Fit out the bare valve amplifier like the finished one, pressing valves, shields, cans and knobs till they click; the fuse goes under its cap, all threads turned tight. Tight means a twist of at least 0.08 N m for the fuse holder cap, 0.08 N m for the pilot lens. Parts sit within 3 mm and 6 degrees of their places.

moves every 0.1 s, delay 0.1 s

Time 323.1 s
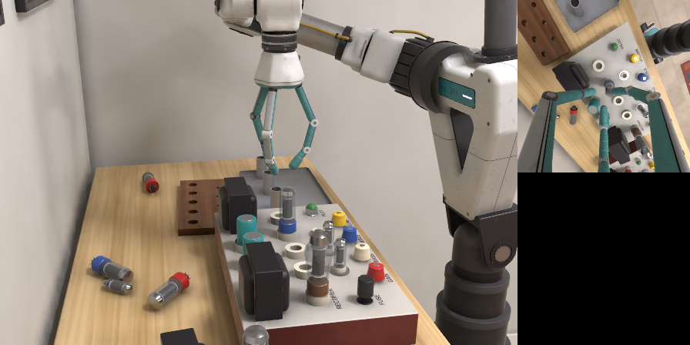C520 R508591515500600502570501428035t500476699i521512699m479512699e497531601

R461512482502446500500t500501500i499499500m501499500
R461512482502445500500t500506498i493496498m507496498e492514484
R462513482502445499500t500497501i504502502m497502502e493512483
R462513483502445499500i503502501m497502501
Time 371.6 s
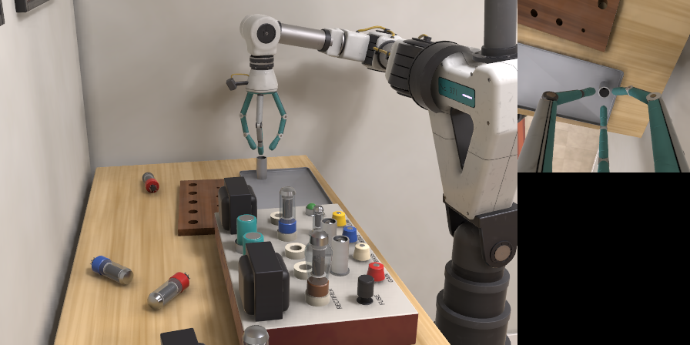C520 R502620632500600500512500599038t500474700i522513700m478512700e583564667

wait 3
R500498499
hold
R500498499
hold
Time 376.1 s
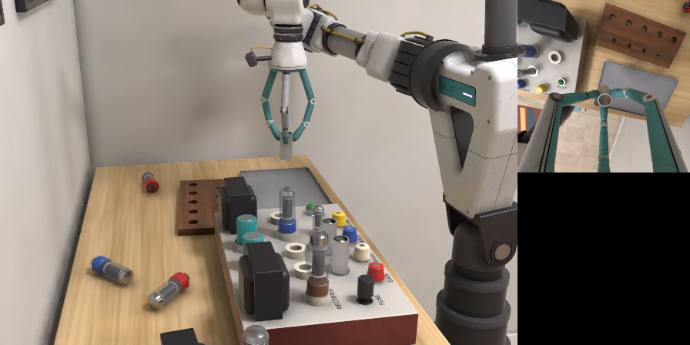C520 R516594568499600500512500599022t500485699i516510699m484509699e531546650

R517490432e449472445
R517491432e454472440
R517494431t500512496i481490493m518490493e458475435
R517496431e464476434
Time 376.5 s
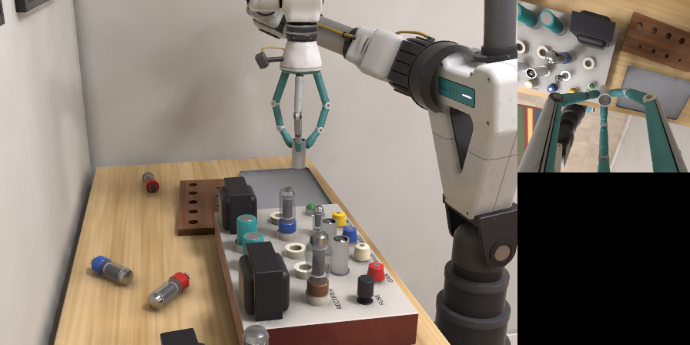C520 R521590544499600501512500599022t500485699i516510699m484509699e511535629

R517502434
R515507440
R511512457
R507514475
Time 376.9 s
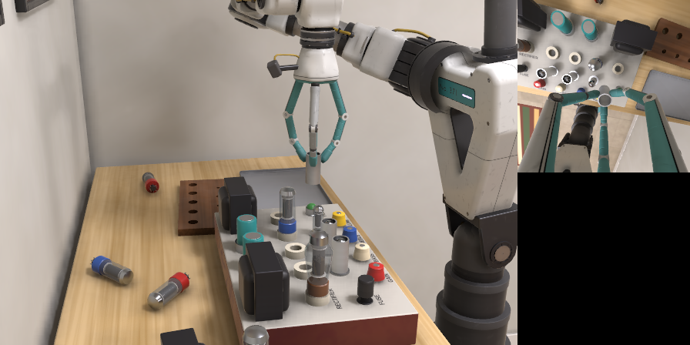C520 R526591521499600501513499599022t500485699i516510699m484509699e499527604

hold
R502504498
hold
hold
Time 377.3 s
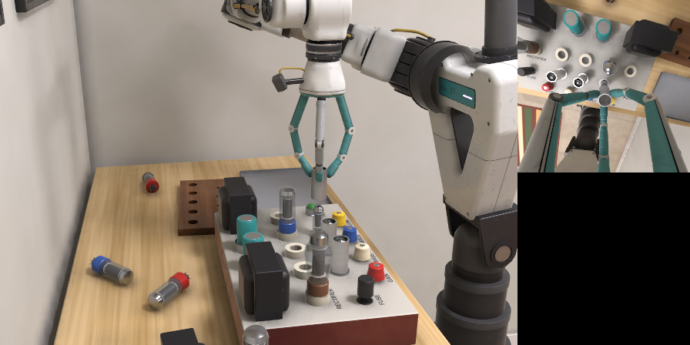C520 R528594515499600500512500599022t500485699i516510699m484509699e497527597

hold
hold
hold
R502500499
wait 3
R502503499501500500500
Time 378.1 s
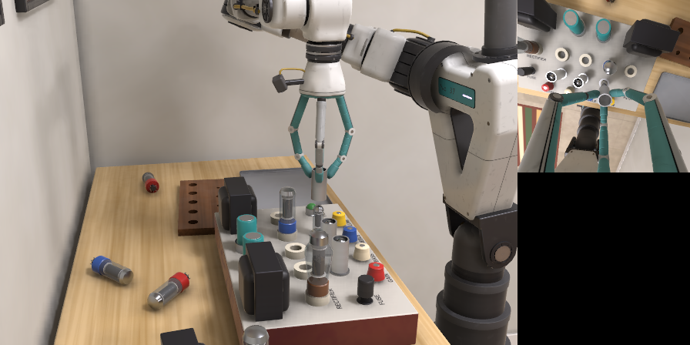C520 R528595515499600500512500599022t500485699i516510699m484509699e497527597

R502508498502500500500
R501511498
R501511498
R501510499501500500500
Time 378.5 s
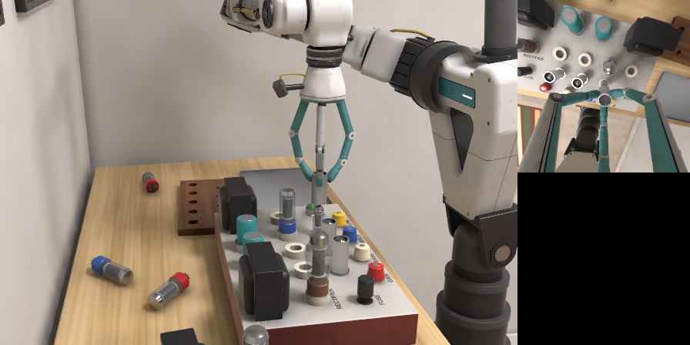C520 R528597515500600501512499599022t500485699i516510699m484509699e496528595

R501510499
R501513499
R502516499e498507503
R502521499
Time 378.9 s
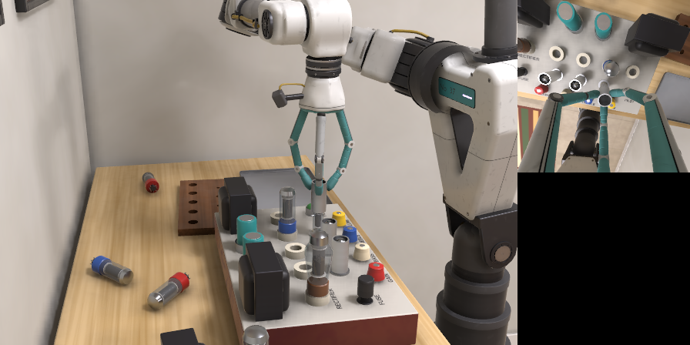C520 R528601515500600502512498599022t500485699i516510699m484509699e495530595

R502525499
R502524499m519491493
R501519499
R501510500
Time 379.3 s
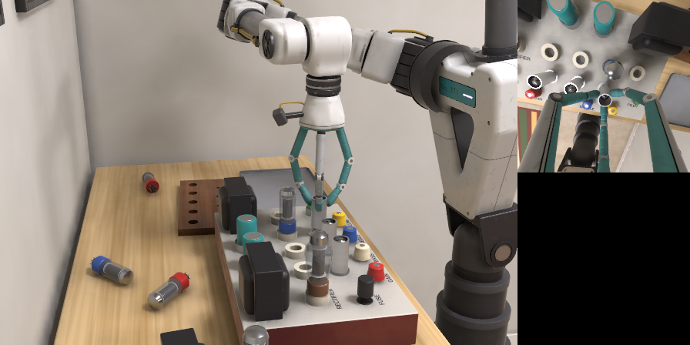C520 R528609515500600502512498599022t500485699i516510699m484509699e494534594

hold
hold
R501500499
hold
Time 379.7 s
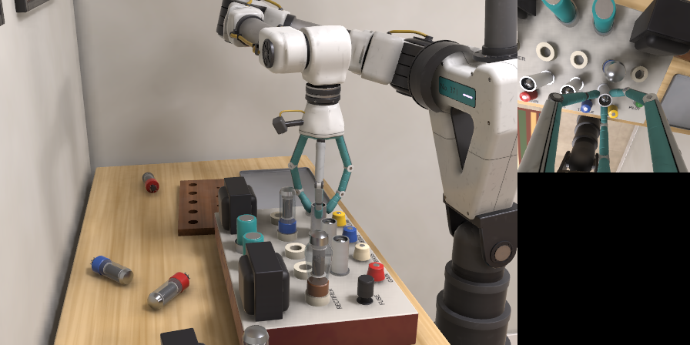C520 R528612515500600502512498599022t500485699i516510699m485510699e493535594

hold
R501502499t500523491i466481483m533481484
R501504499t500539481i448471467m551470467
R501507499t500547475i440466457m559466457
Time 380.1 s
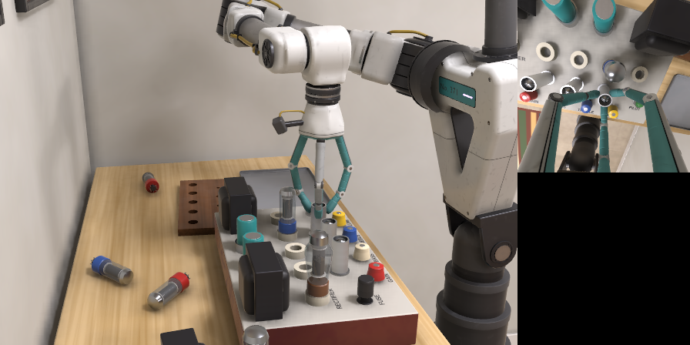C520 R528612515500600502512498599021t500486699i516510699m485510699e493535594

R501509499i440466456
R501512500t500545476m559465457
R501514500t500546475i442464459m558464459
R501515500
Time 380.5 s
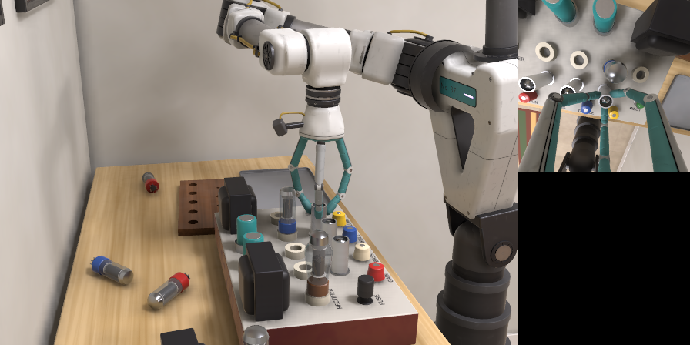C520 R528613514499600502512498599020t500488697i515511698m486510698e493536594

R501515500
hold
hold
hold
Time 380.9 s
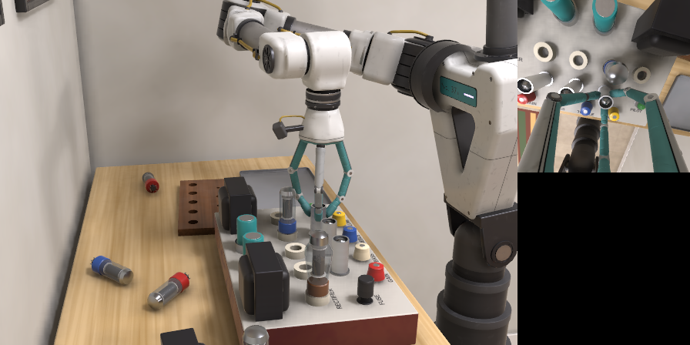C520 R528614514499600502513498599020t500488696i515510698m486510698e493537593

R501508500
R501503501
R501499500
R502496500
R502496500
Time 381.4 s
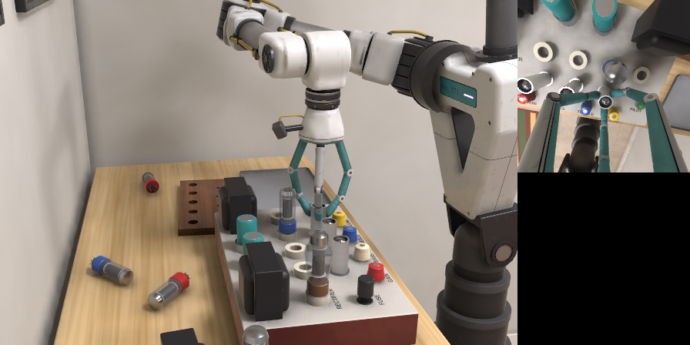C520 R528614514500600502513498599020t500487696i515510698m485509698e493537594

hold
hold
R502498500t500536484i453473473m546473473
R502499500t500513496i483490494m517490494
